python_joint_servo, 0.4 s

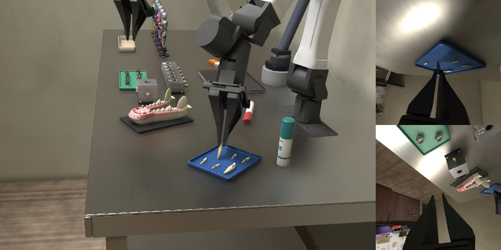R joints 35 33 59 58 73 -26, 452 9 151, 23 52 -82, -91 42 1, 15. L joints -21 -9 138 17 115 32, 331 457 37, 32 57 -76, -87 49 -1, 7. Camera 616 1250 425, -24 -89 -39, -97 24 4
right.servo_j([0.605, 0.572, 1.025, 1.012, 1.274, -0.451])
right.gripper.move(0.015)
left.servo_j([-0.368, -0.152, 2.413, 0.289, 1.999, 0.564])
left.gripper.move(0.007)

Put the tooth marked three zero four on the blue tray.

left.servo_j([-0.344, -0.161, 2.450, 0.263, 2.030, 0.588])
left.gripper.move(0.022)
